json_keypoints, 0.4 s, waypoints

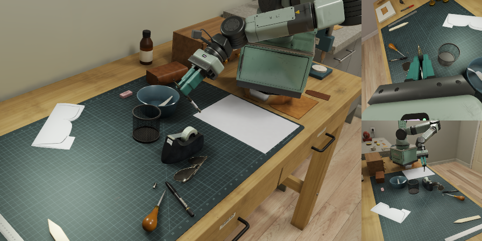R 487 -227 213, 62 -47 -63, -65 -75 -9, 11. Camera 1450 27 754, -81 -21 -55, -30 95 7
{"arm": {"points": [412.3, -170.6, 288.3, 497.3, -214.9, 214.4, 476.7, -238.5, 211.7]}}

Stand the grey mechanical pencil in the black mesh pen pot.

{"arm": {"points": [403.6, -304.9, 264.1, 506.8, -352.8, 224.6, 496.6, -370.6, 224.6]}}
